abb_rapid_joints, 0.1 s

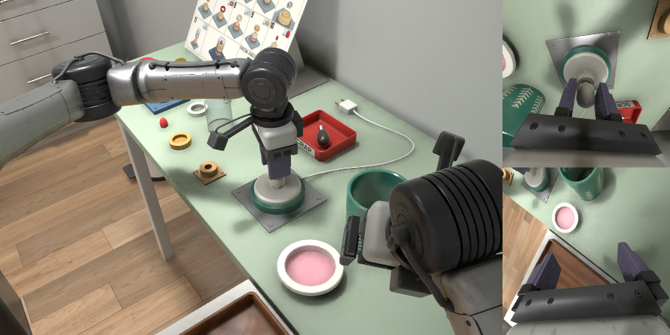R joints 58 30 -41 121 -107 101 30, 470 -93 205, 23 43 -88, 70 -70 -16, 94. L joints 70 44 -70 100 76 -97 34, 538 238 83, 0 0 -100, 30 95 0, 32. Torso joints 333. Base. Camera 184 -305 635, 37 66 -65, 83 -55 -9
T_ROB_R: MoveAbsJ [58.2,30.4,-41.2,121.4,-107.3,101.0,29.7], vmax, fine, tool0;
T_ROB_R: g_MoveTo 94.0;
T_ROB_L: MoveAbsJ [69.6,44.1,-70.1,99.7,76.3,-97.5,34.4], vmax, fine, tool0;
T_ROB_L: g_MoveTo 31.9;
Set_torso [333.1];
Set_base [0.0,0.0,0.0];

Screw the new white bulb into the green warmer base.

T_ROB_L: MoveAbsJ [67.9,43.6,-67.6,99.7,75.1,-99.1,61.6], vmax, fine, tool0;
